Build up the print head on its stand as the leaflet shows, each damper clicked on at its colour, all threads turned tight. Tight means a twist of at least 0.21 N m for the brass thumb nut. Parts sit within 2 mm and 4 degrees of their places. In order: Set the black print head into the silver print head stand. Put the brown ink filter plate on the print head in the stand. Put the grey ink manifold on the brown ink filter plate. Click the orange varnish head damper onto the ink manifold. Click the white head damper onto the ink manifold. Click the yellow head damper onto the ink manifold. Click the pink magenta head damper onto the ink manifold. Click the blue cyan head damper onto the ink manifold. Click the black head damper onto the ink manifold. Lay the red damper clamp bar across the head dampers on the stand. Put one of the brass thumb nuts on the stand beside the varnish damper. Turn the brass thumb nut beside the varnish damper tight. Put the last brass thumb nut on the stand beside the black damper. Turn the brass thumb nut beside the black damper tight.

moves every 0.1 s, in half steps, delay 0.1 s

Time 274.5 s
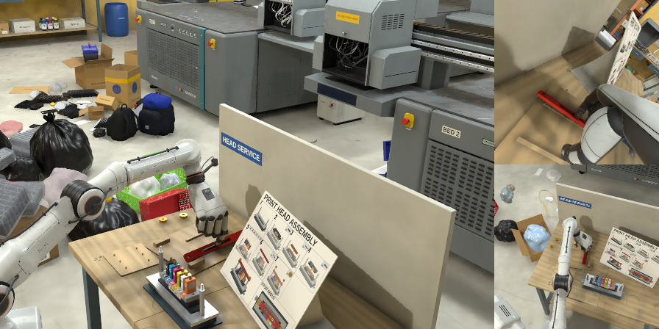C522 R477748698490599511568515428044t521519677i521606677m509562606r486557594l470556585e390686633

R513506484i499516501
R510508485
R505494491i500498500
R499478497i501495500
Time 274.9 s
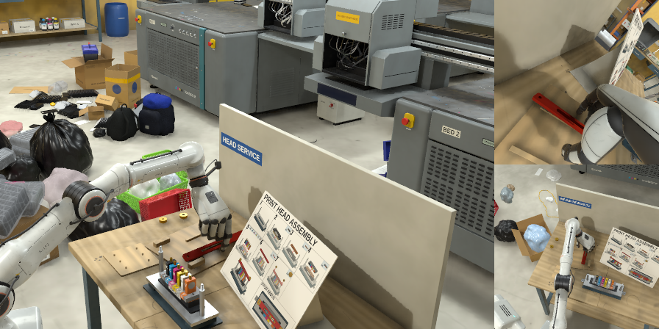C522 R480750695489599511568515428051t521519677i520620678m509562606r486557594l470556585e392686632

R497468501i501495500
R496478500
R497492496i500499500
hold
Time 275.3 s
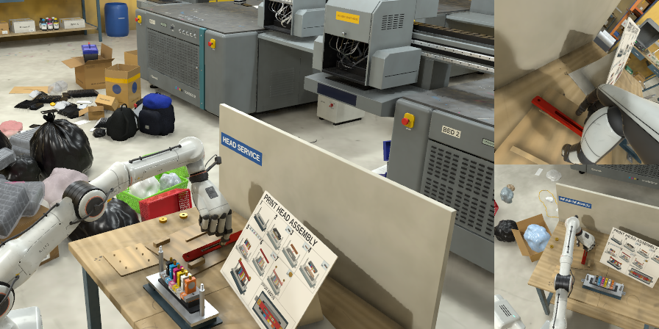C522 R480745696490599511568515428048t521519677i521615678m509562606r486557594l470556585e392686632

R499498497
R499498497t501501499i500497497
R507500490497504496500t501505494i500492487
R514502482494508494500t501510485i502488478
R518504478492510494500t501509483i502490482
